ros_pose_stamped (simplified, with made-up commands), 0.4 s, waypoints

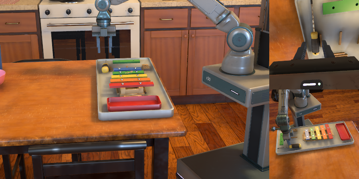R 593 -332 116, 0 0 -100, -93 37 0, 43. Camera 1244 1421 630, -39 -85 -36, -91 42 -1
pose: {position: {x: 0.5927, y: -0.3322, z: 0.1158}, orientation: {x: 0.559, y: -0.829, z: 0.000, w: 0.001}}
gripper: {position: 0.0430}

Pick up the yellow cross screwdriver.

pose: {position: {x: 0.5988, y: -0.3146, z: 0.1061}, orientation: {x: 0.558, y: -0.830, z: 0.001, w: 0.000}}
